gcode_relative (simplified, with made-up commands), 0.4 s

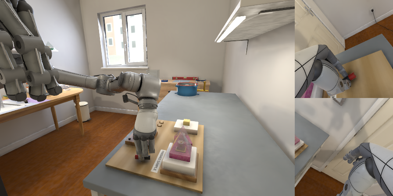R 645 -6 303, 0 0 -100, 100 0 0, 104, tips 9 -10 133, 25 112 135, 7 113 135, -11 113 131. L 690 245 29, 0 0 -100, -34 94 0, 1, tips 16 -37 134, 17 -61 135, 7 -47 77, -11 -44 68. Camera 878 -102 328, -41 87 -27, 91 42 -3

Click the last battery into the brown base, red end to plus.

T2 G91 G1 X-4.8 Y12.0 Z33.7 A0.0 B0.1 C7.9 S0.0
T2 M100 (thumb) 0.2 -0.9 0.4
T2 M100 (index) 0.1 1.1 -0.2
T2 M100 (middle) 0.1 -0.2 -3.8
T2 M100 (ring) 0.0 -1.0 -3.9
